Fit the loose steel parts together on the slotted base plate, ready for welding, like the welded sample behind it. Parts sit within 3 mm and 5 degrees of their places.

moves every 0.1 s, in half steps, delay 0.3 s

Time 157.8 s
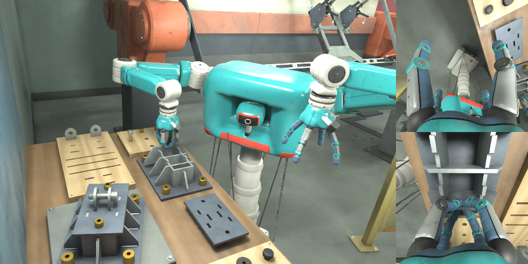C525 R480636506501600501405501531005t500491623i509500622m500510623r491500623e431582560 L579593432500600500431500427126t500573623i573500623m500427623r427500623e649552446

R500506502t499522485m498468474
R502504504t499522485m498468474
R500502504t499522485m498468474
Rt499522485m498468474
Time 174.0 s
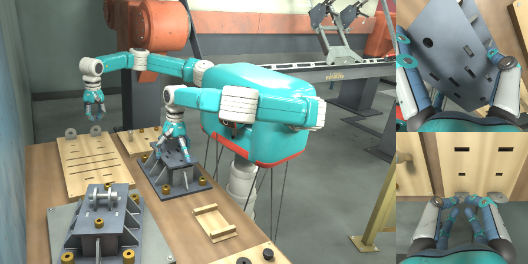C525 R402631547500600500405500532019t500484623i516500623m500516623r484500623e437581612 L487637494500600497417498444102t500560623i599500606m500444623r400500604e530567439

L502500500r502500502
L502498500
hold
hold
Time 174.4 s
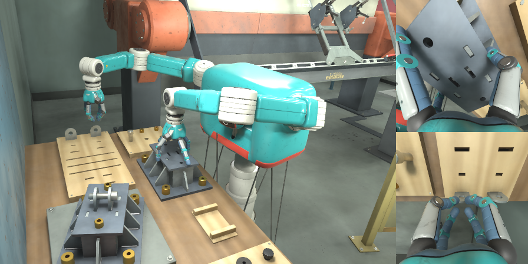C525 R402631547500600500405500532019t500484623i516500623m500516623r484500623e437581612 L487639494500600496417497444102t500560623i599500606m500444623r400500604e529568439

Rt500496500i504500500m500504500r496500500 L502504500t500485501m500522500r501500501
Lt500501500m500500501r500500501
Lt500502500m500499500
Lt500503500m500498500r501500501
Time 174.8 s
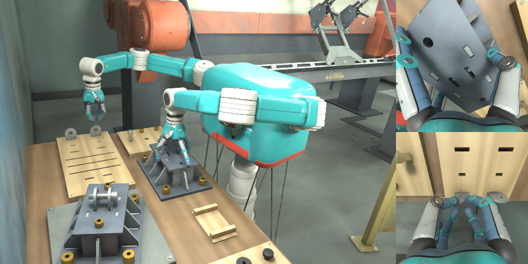C525 R402631548500600500405500532019t500484623i516500623m500516623r484500623e437581612 L487639494499600496417497444102t500559623i598500606m500444623r399500604e530568439

Lt500503500m500497500
L504500500t500506500m500493500r502500502
Lt500509500i498500502m500486500r504500504
Lm500488499r505500505
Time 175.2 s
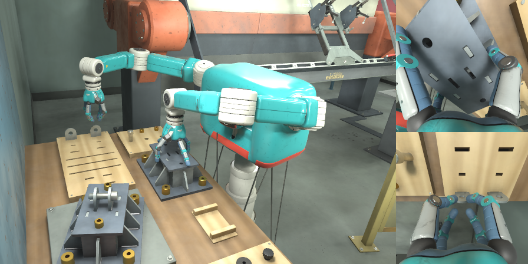C525 R402631548500600500405500532026t500480623i520500623m500520623r480500623e437581612 L486639494499600496417497444109t500563623i599500606m500441623r398500603e529568439

Li497500503m500494500r506500505
Lr506500506
Li497500503m500501500r506500506
L504502500i497500503r507500506
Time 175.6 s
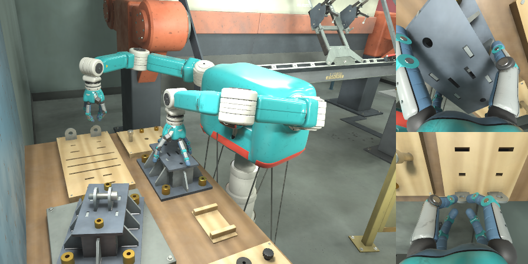C525 R402631548500600500405500532027t500480623i520500624m500520623r480500623e437581612 L487639494499600496417497444126t500572623i598500607m500428623r399500604e529568439

R497498508 L504490500t500499500
R490502519 L504470500i496500503r507500506
R490514521 L507456489i499500501r507500505
R497530512 L514448477500500500500i501500499r501500501
